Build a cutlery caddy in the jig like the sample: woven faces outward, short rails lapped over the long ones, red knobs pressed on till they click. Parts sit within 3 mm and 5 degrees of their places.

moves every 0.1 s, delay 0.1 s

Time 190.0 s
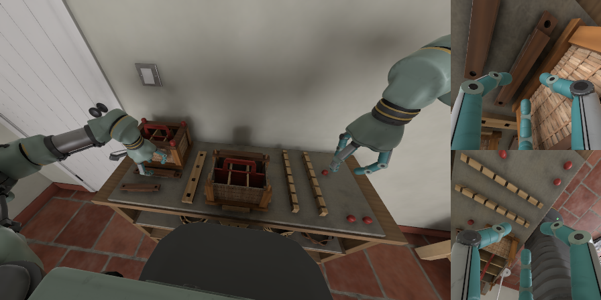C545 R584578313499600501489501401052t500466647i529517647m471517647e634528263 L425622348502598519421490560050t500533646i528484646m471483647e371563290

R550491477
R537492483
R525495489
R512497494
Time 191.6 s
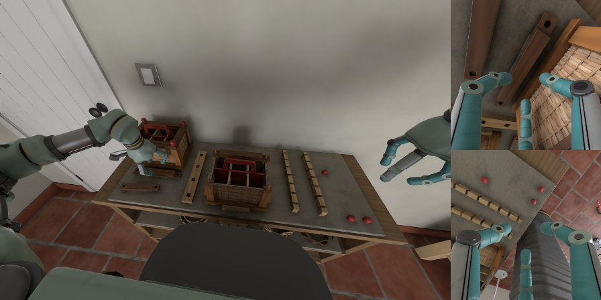C545 R605574304500600500489500401052t500466647i529517647m471517647e641531245 L425622348502598519420490560050t500533646i528484646m471483647e371563290

hold
L500503499
L500509499
L500516498
L500521498
L500519499
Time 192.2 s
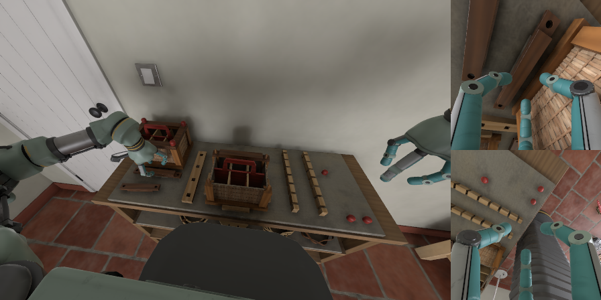C545 R605574304500600500489500401052t500466647i529517647m471517647e641531245 L425625348502598519420490560050t500533646i528484646m471483647e371564290

L500514499
L500507499
hold
L500500499
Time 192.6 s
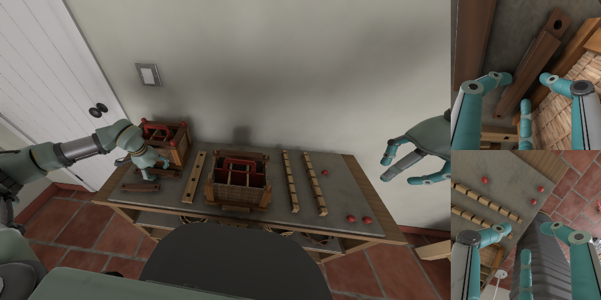C545 R605574304500600500489500401052t500466647i529517647m471517647e641531245 L425631348502598519420490560050t500533646i528484646m471483647e372567290

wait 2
Lt500495500i496502500m504503500
hold
Li496502500m504502500
Lt500495500i496502500m505502500
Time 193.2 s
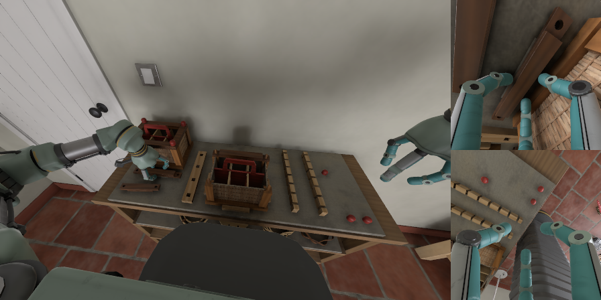C545 R605574304500600500489500401052t500466647i529517647m471517647e641531245 L425631348502598519420490560044t500529646i526485646m473485647e372567290

Lt500495500i496502500m505502500
Li496502500
Lt500501500i501500500m505503500
L500499499i501500500m505503500
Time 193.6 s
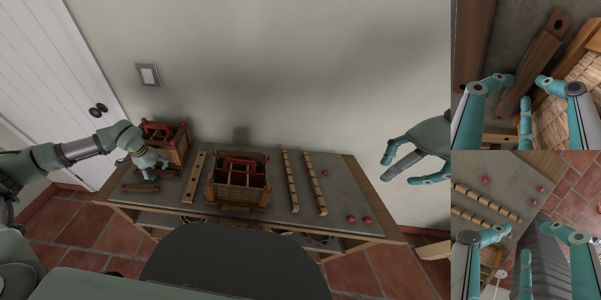C545 R605574304500600500489500401052t500466647i529517647m471517647e641531245 L425631348502598519420490560036t500525647i523486647m478487647e372567290

Lm505503500
Lm506503500
Lt500498500i497501499m503501499
Lt500495498i493504497m507503496
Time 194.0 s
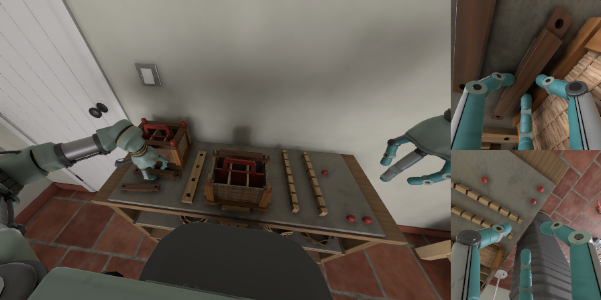C545 R605574304500600500489500401052t500466647i529517647m471517647e641531245 L425631348502598519420490560035t500527647i525486647m481490647e372567290

Lt500492497i488506495m510505494
Lt500492497i487507495m511505494
hold
hold
